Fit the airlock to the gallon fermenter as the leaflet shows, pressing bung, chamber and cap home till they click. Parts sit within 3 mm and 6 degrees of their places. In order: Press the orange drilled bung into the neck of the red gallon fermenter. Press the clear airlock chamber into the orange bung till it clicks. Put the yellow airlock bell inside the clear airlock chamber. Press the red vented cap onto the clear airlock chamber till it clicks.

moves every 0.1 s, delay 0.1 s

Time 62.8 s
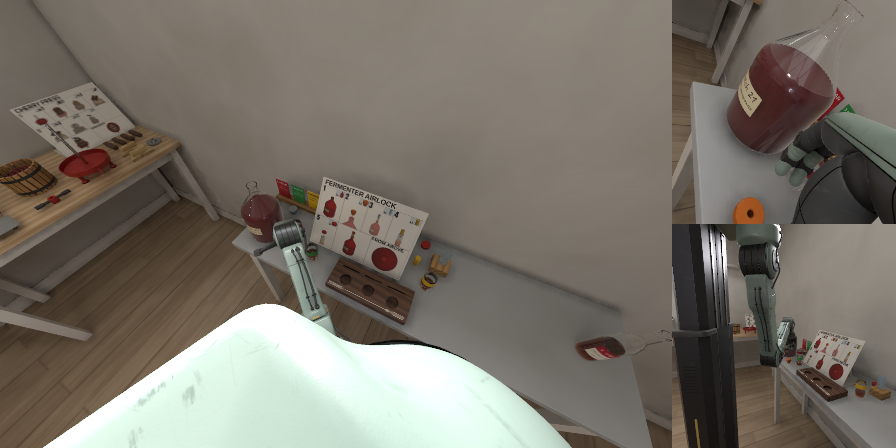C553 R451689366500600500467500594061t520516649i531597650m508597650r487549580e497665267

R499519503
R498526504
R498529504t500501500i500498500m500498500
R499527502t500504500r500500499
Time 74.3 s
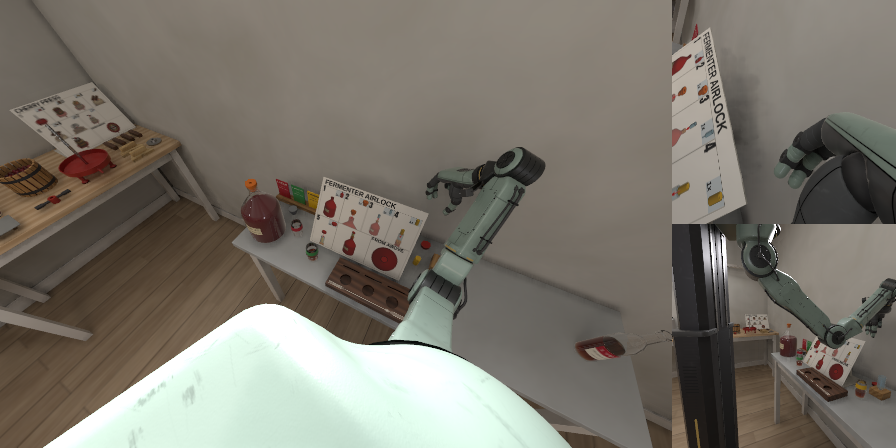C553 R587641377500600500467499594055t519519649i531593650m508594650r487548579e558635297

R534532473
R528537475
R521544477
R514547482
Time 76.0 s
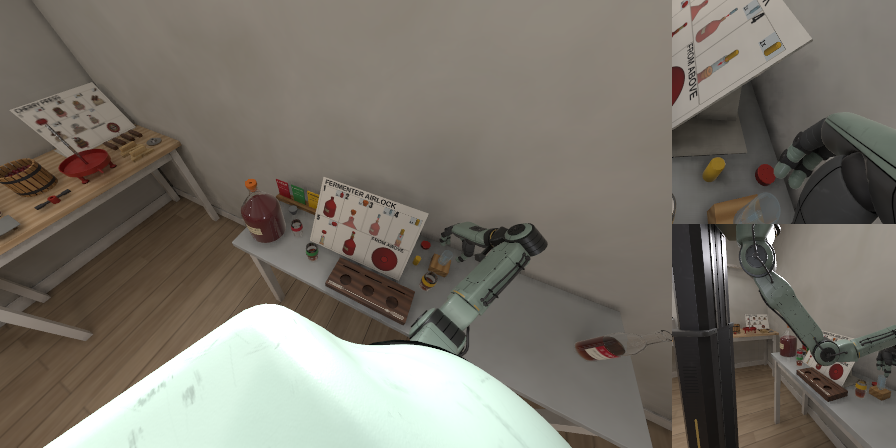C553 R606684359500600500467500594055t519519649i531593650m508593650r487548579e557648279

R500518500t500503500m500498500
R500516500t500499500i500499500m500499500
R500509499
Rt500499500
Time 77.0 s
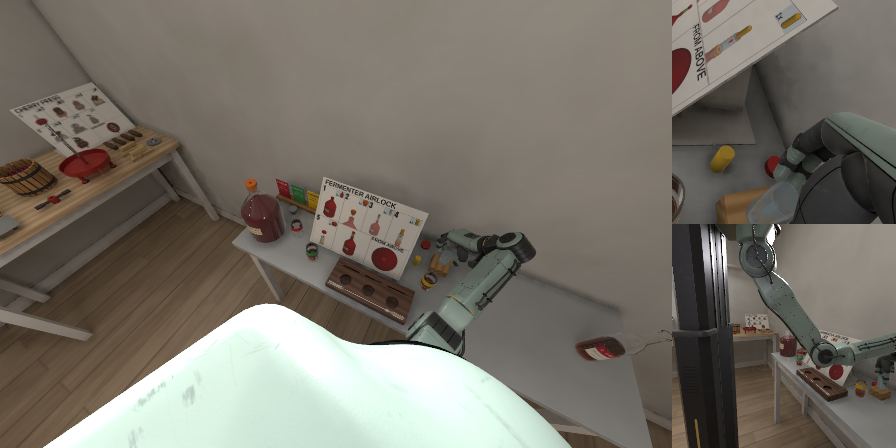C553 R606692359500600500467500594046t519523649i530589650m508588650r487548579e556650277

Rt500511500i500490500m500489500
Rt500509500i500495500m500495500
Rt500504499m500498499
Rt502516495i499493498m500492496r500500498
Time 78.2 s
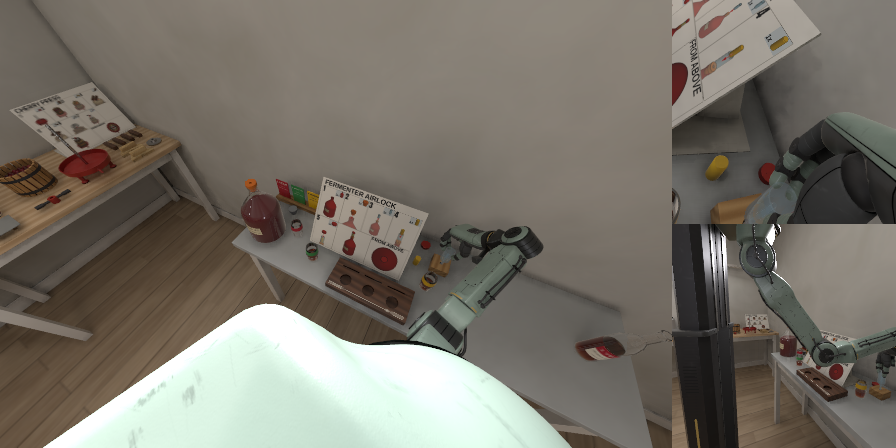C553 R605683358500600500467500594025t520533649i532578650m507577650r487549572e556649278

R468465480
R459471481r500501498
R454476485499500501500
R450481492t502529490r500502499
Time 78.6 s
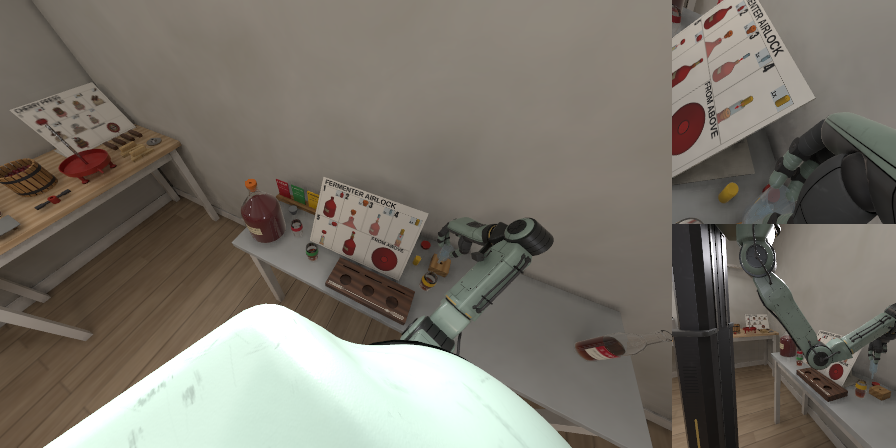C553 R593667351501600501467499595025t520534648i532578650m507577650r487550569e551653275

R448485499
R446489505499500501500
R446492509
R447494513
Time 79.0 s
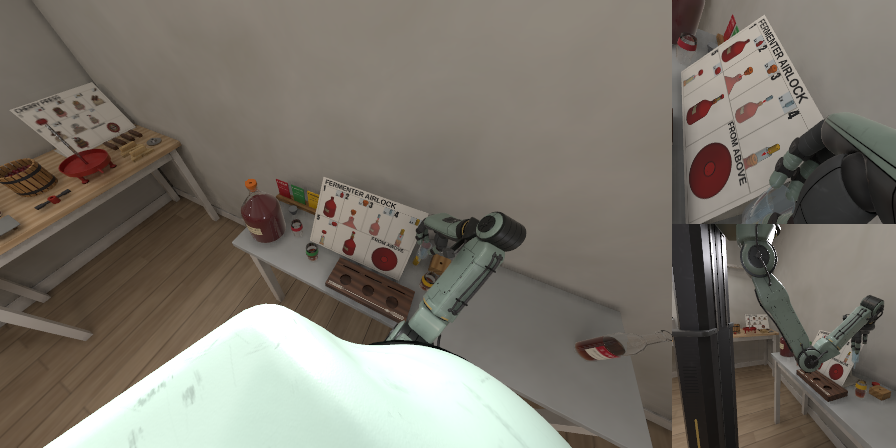C553 R570659350501600501468500595025t520534648i532578650m507577650r487552568e541658274

R448494517
R449494520500500501500
R451493522
R452490523
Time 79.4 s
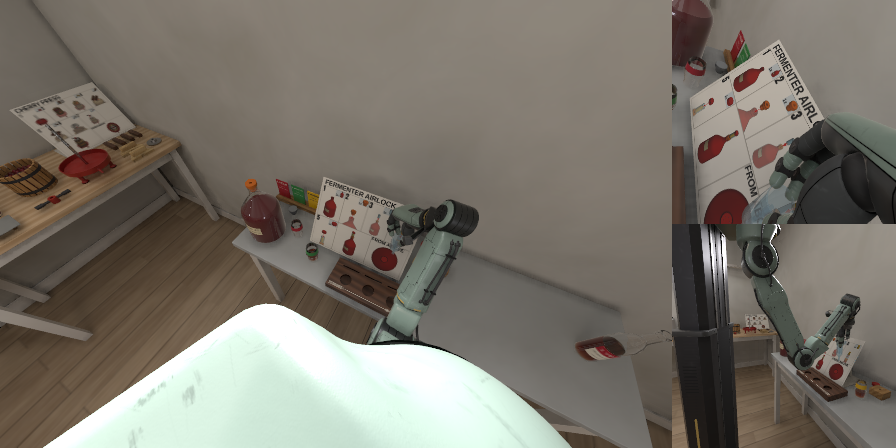C553 R548657357501600500468500595025t520534648i532578650m507577650r487552568e531660277

R452488523
R453486523
R454484522
R454482522501501501500
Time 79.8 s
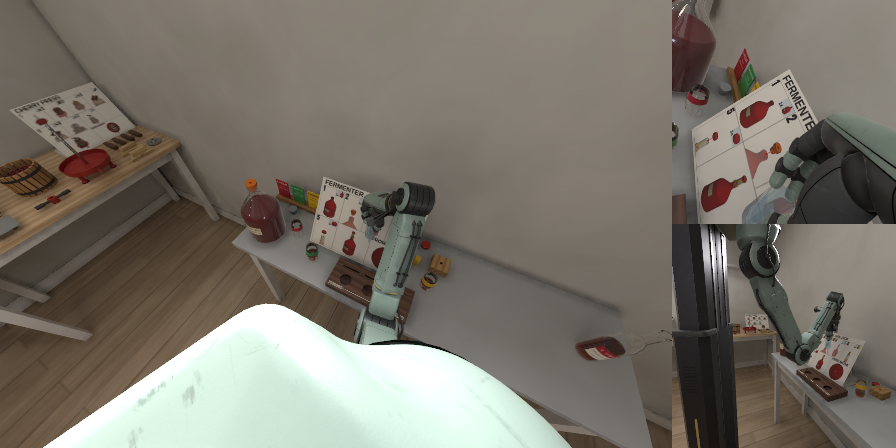C553 R526652367501600500468501595025t520534648i532578650m507577650r487552568e523658285

R454481521
R454480520
R454480520
R453480519
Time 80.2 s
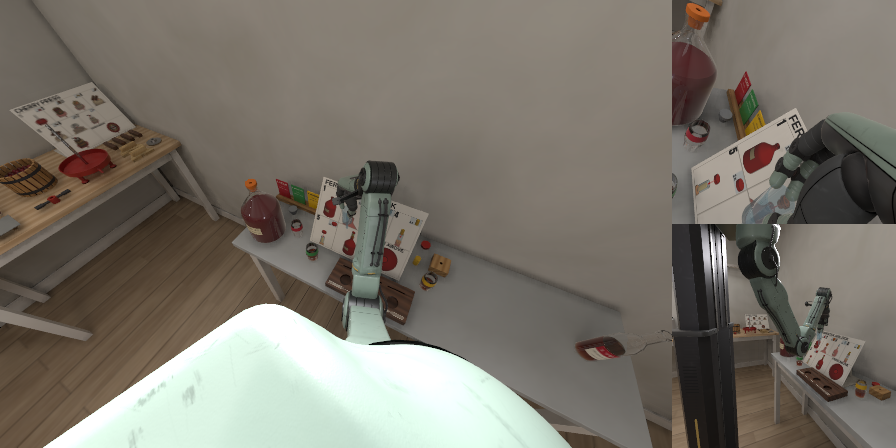C553 R506644376500600500469500595025t520534648i532578650m507577650r487552568e514653295

R453480518
R453480518
R453480518
R452481517
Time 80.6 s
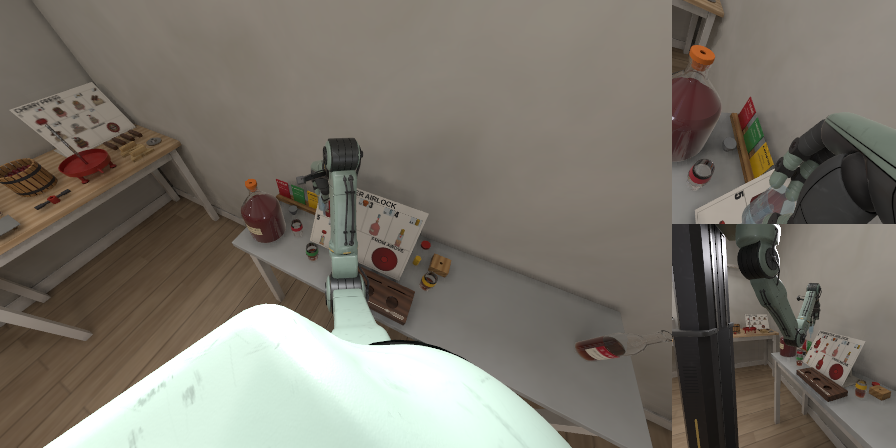C553 R485635384500600500469500595025t520534648i532578650m507577650r487552568e503645305

R452482517
R451483517
R451483516
R451484516
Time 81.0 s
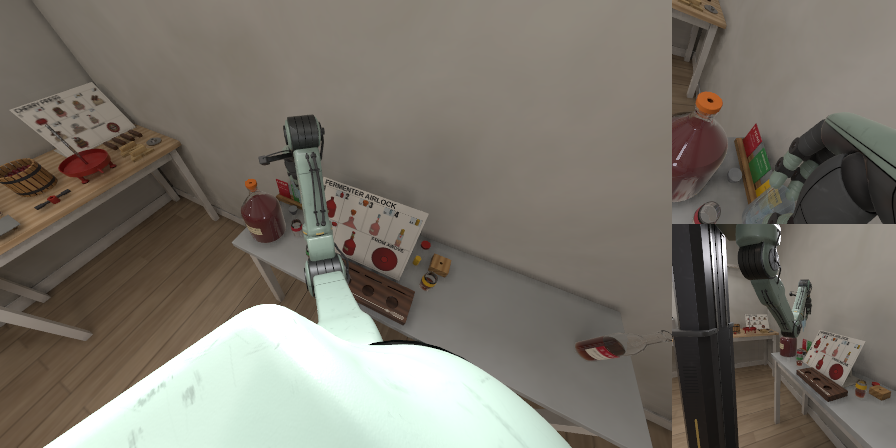C553 R463627392500600500469500595025t520534648i532578650m507577650r487552568e490636312

R451485517
R451486517501501501500
R451487516i497483494m501487495
R452488516
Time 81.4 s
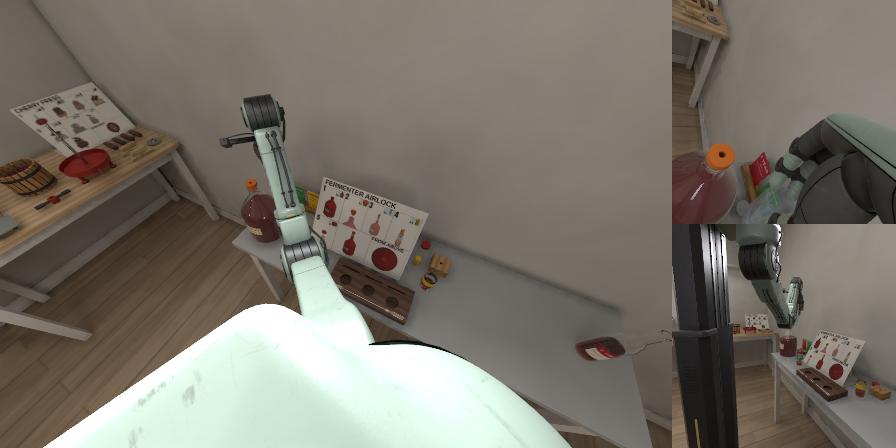C553 R442620399500600499470501595025t520534648i532578650m507577650r487552568e477625317

R455489515
R465492511
R477495508
R490498504
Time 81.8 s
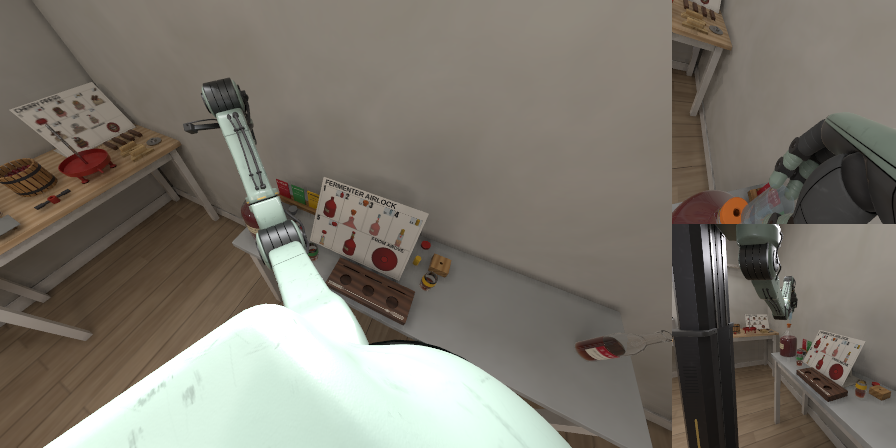C553 R422616405500600499470501595025t520533648i532578650m508577650r487552568e467613320

hold
hold
R501500500
hold
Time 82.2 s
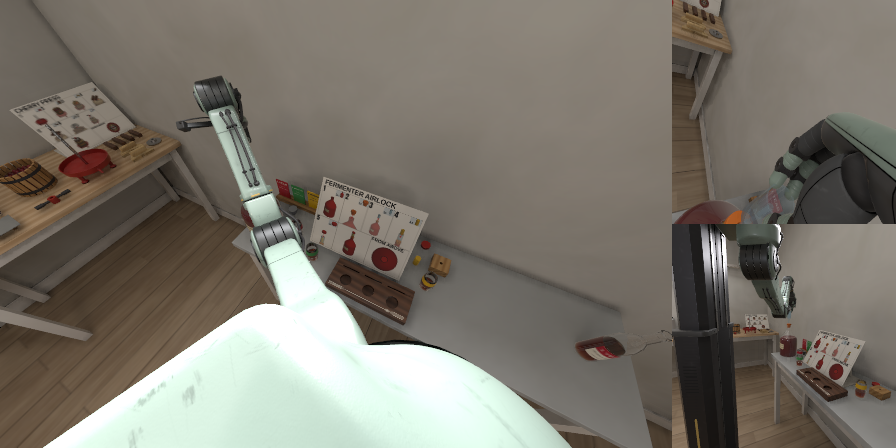C553 R419615407499600500470500595025t520533648i532578650m508577650r487552568e465611320

R501504501501500500500
R502509501502500500500
R502512500
R501513500
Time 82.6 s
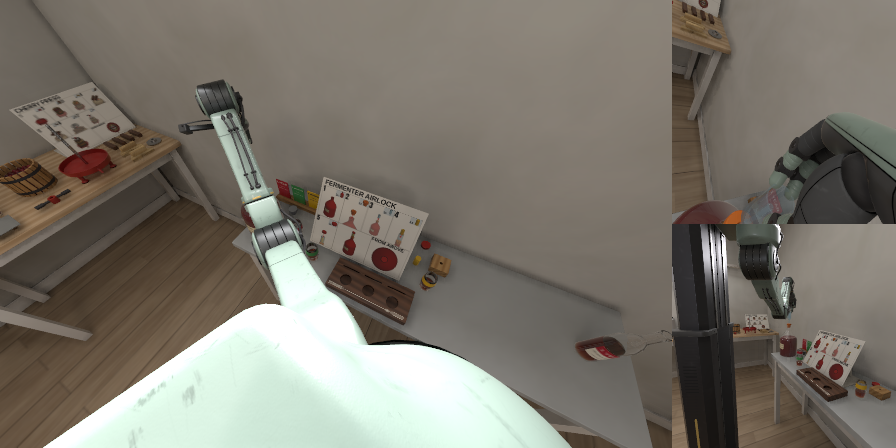C553 R420617407499600502470498595025t520533648i532578650m508577650r487552568e466613319

R500515500
R500515500
R500515500
R500514499
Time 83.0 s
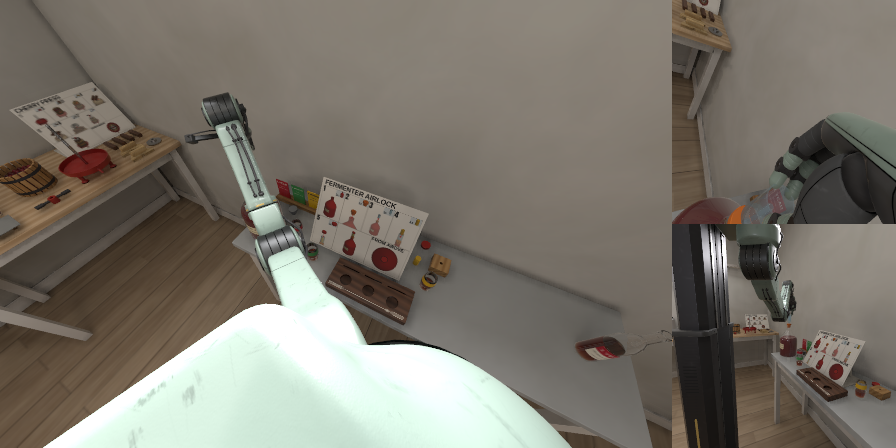C553 R420623407499600502470498595025t520533648i532578650m508577650r487552568e467617317

R500508499
R500508500500500500500t503530490i496482494
hold
hold
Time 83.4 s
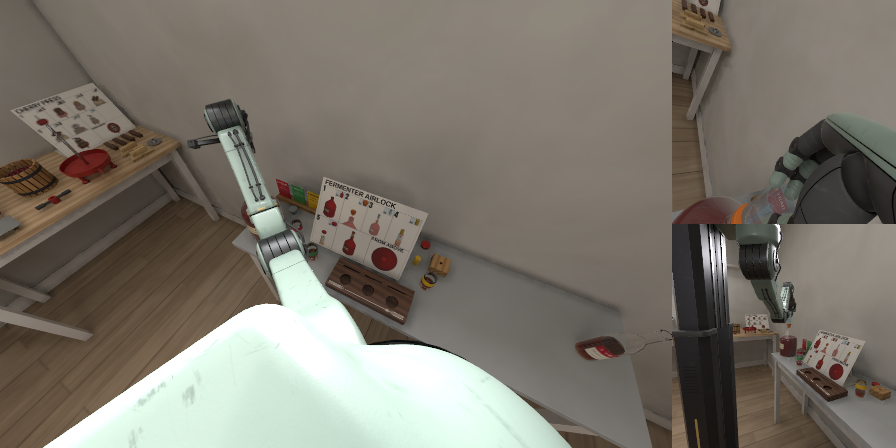C552 R420625407499600503470496595025t520533648i532578650m508577650r487552568e467619317

R501505501
R501502501
R500499501
R501497500
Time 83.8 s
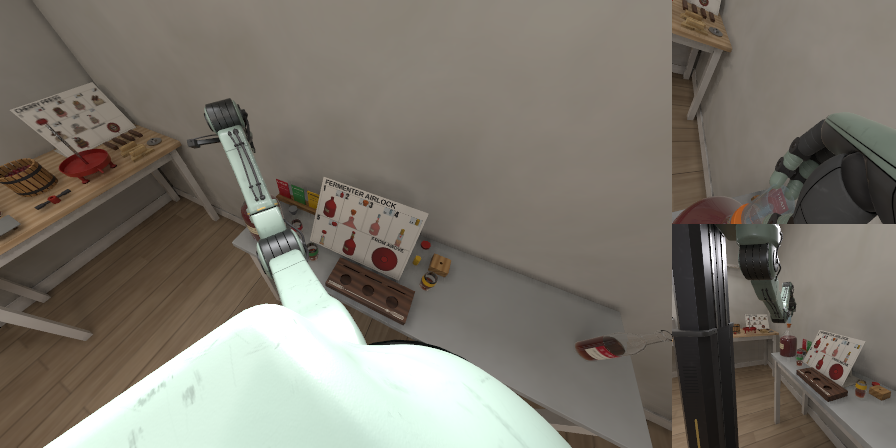C553 R420625407499600503470497595025t520533648i531578650m508577650r487552568e467619317

R501497500
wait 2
Rt502516496i498491497m500493497
Rt500499500i500499500m500499500
Ri500501500m500501500
hold
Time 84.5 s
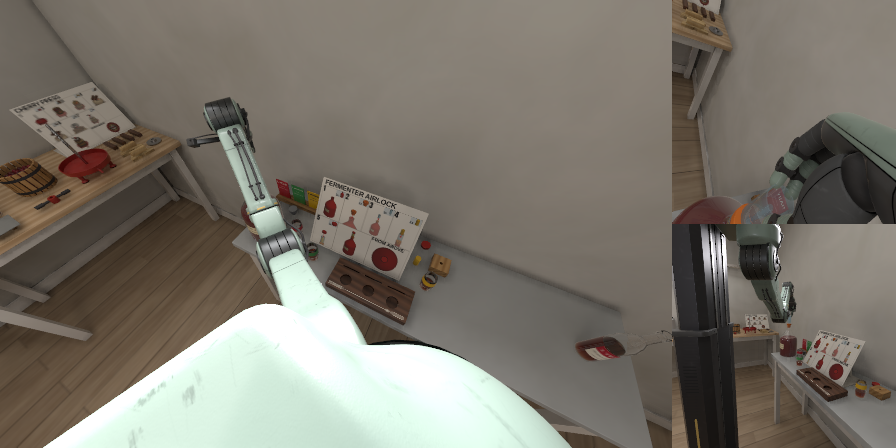C553 R420625407499600502470497595027t520532649i532579650m508578650r487552568e467618316

Rt500501500i500501500m500501500
Rt500500499m500501500
Rt500496500i500504500m500505500r500500501
Rt500493499i499508499m500508499r500498505
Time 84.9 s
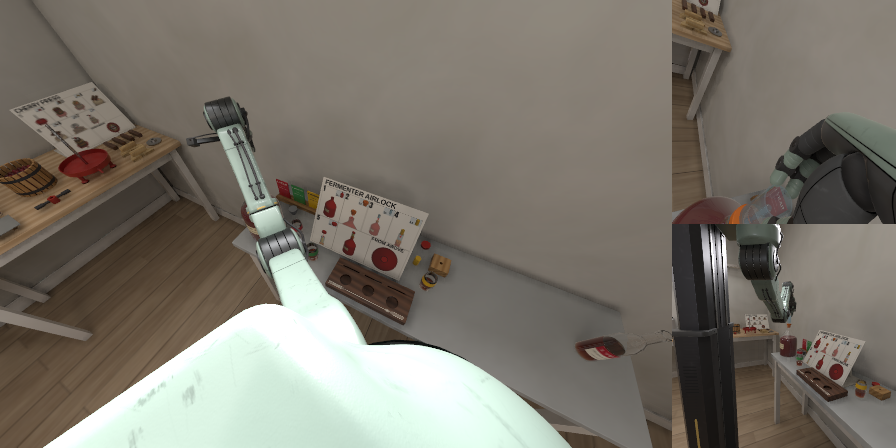C553 R420624407499600503470497595031t520530648i532581650m508580650r487552568e467618317

Rt500495500r500497508
Rt500498500i499502500m500503500r500497508
Rt500501500r500499506
Rt500501500
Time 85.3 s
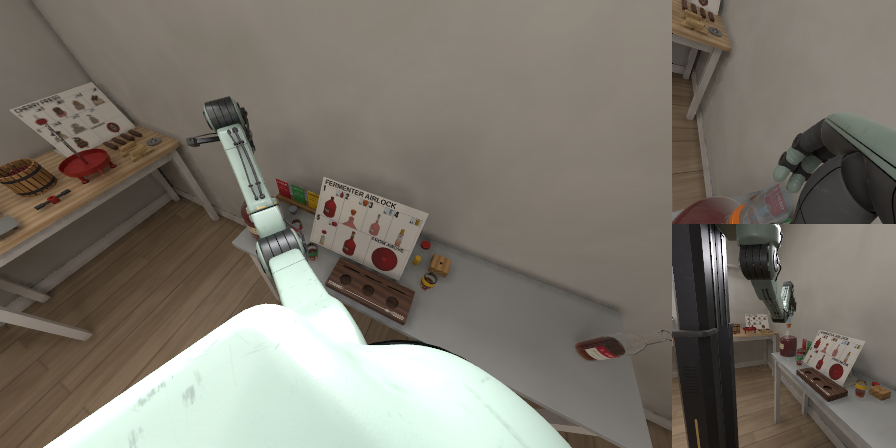C553 R420624407499600503470497595044t520525648i531588650m508587650r487548577e467618317

Rr500500502
hold
hold
R504492500
R511486500500501500500t500499500i500501500m500501500
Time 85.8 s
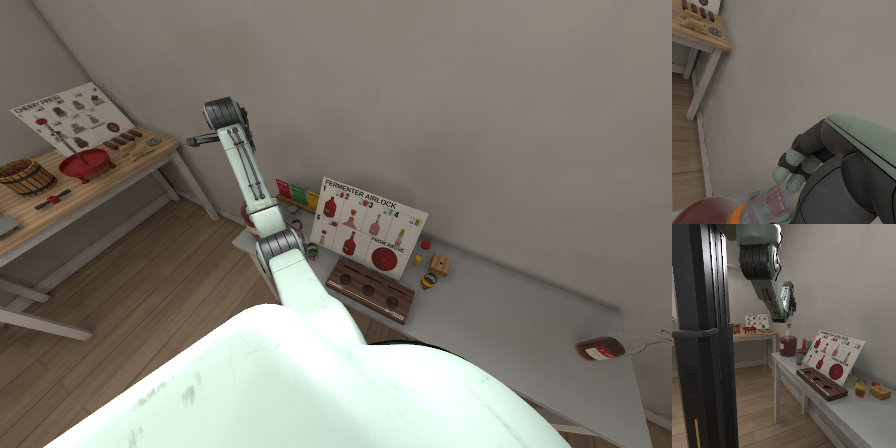C553 R420624407499600502470497595042t520525648i531587650m508587650r487548579e467618317

R527487500500504501500
R543493499500506501500
R552496498499507501500
R554498498499508501500
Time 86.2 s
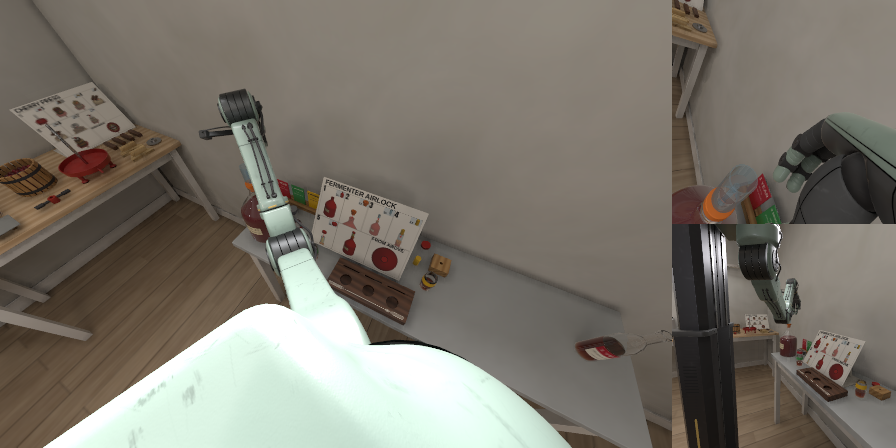C553 R434619407498600503476496597044t520525648i531588650m508588650r487548579e472620318

R554499497499508501500
R553500495499508500500
R553501494499508500500
R554502494499508500500
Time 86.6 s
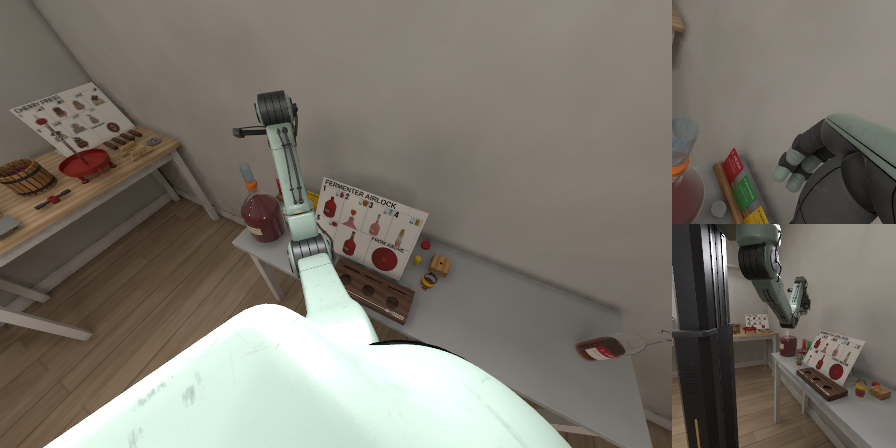C553 R457619405497600503488496599044t520524648i531588650m508588650r487548579e483625319

R554503493499508501500
R553504492499508501500
R553504492499507500500
R553504491499507500500
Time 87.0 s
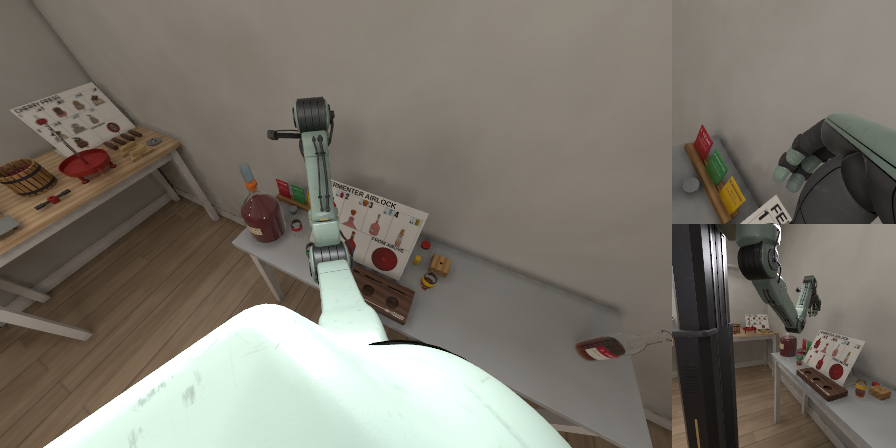C553 R480620402495600503500497600044t520524648i531588650m508588650r487548579e495631317

R552505491500508501500
R552506490500508501500
R552506489499508500500
R552506489499508500500
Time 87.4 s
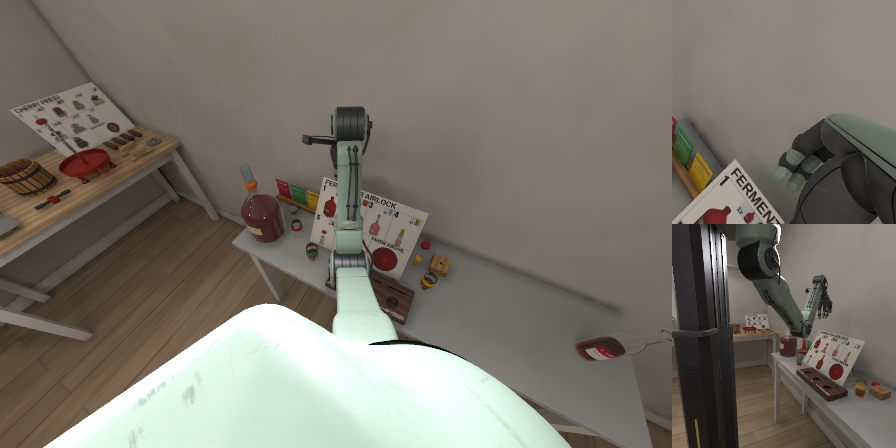C553 R504623398494600504512497599044t520524648i531588650m508588650r487548579e507635315

R551507489499508501500
R551507488499508501500
R551507487500508500500
R551507486500508500500
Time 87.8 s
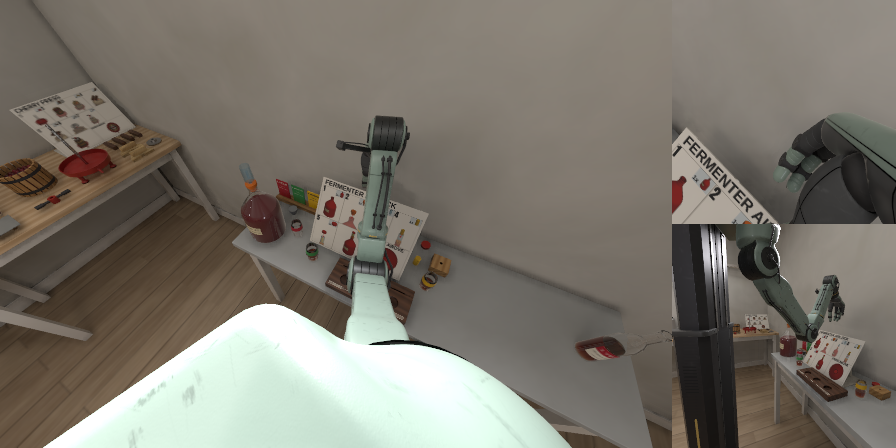C553 R526626393493600504524498597044t520524648i531588650m508588650r487548579e519639311

R550508486499507501500
R550510486499507501500
R550510485500508500500
R550511484500508500500
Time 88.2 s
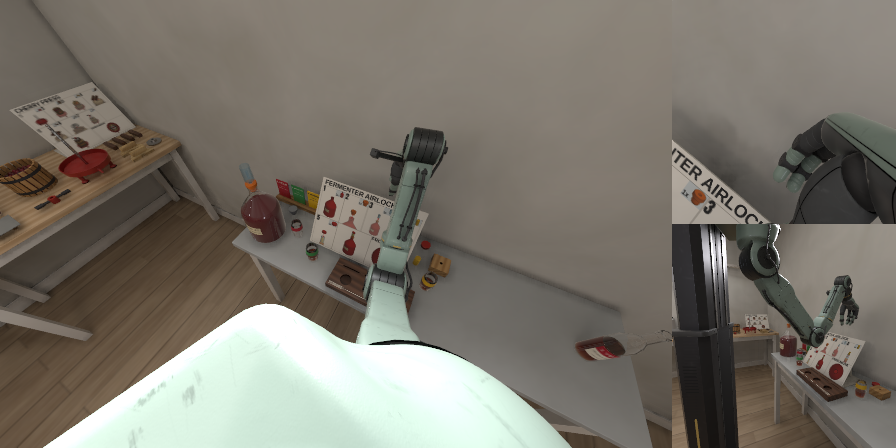C553 R549630387492600504535499594044t520524648i531588650m508588650r487548579e530641306

R549512483500508501500
R548514483500508501500
R547516482500508500500
R545520481499507500500
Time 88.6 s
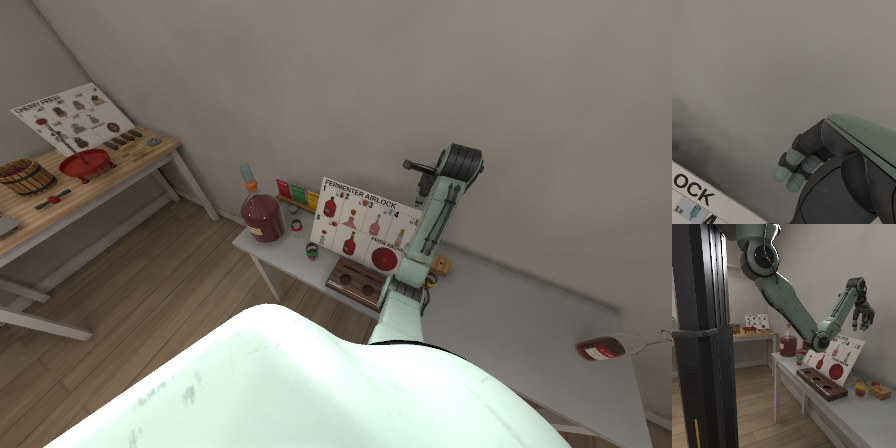C553 R570635380491599505546499589044t520524648i531588650m508588650r487548579e539644299

R541526481500505500500
R536531481
R526539481
R516545484
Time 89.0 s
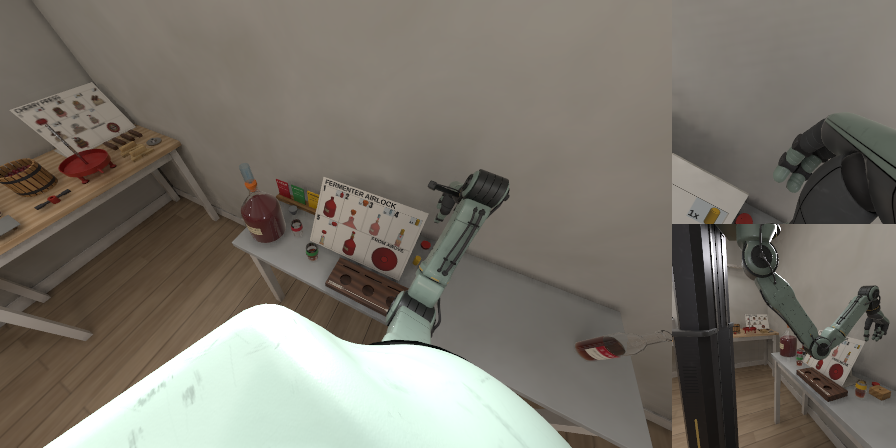C553 R587648371491599506551500586044t520524648i531588650m508588650r487548579e545648290

R506550487
R499551490
R493552492
R489552494
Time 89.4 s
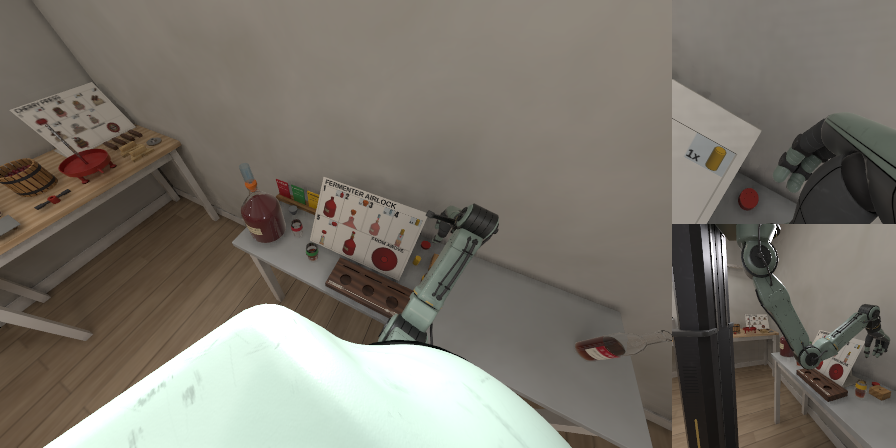C553 R590670366491599506551500586044t520524648i531588650m508588650r487548579e540657278

R487549495
R488545496
R490535497
R492523499
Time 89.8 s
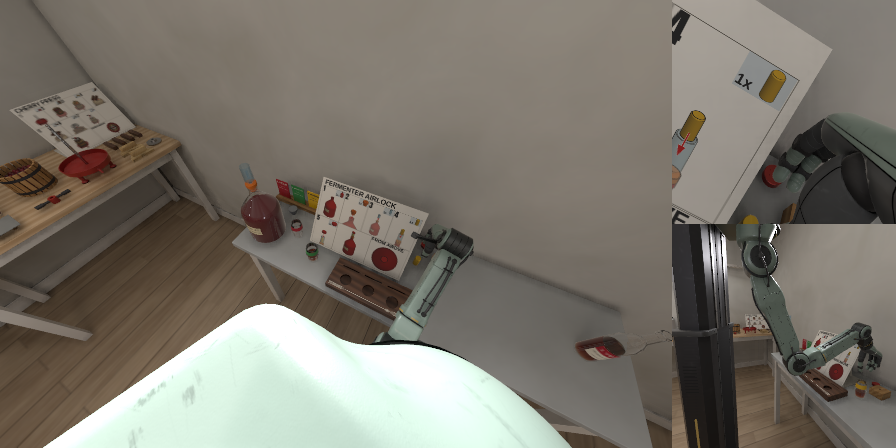C553 R585690364491599505551500586044t520524648i531588650m508588650r487548579e531663268

R496511500
hold
hold
hold
R500508499
